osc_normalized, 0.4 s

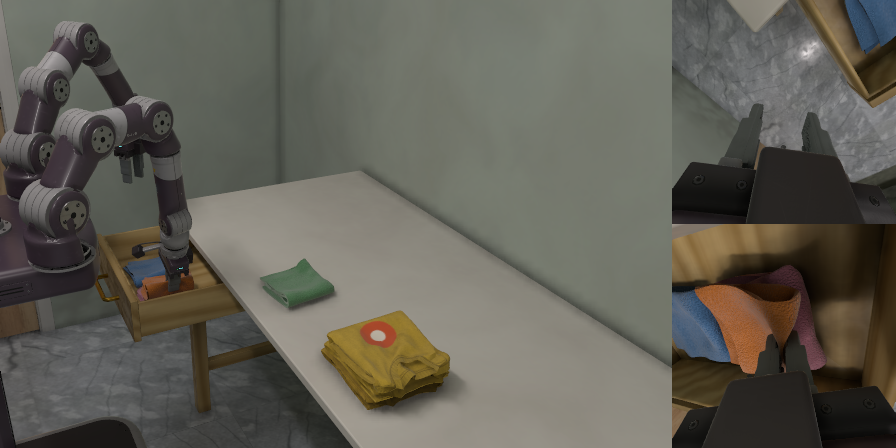R 339 32 723, 0 33 -94, 2 -94 -33, 10. L 355 451 875, -1 0 -100, -77 -63 1, 45. Base. Camera -76 -1563 1648, 45 79 -42, 88 -48 3

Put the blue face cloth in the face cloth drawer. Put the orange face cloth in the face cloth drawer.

[0.001, -0.029, -0.057, -0.074, 0.006, 0.001, 0.89, 0.000, 0.000, 0.000, 0.000, 0.000, 0.000, 0.05, 0.000, 0.000, 0.000]
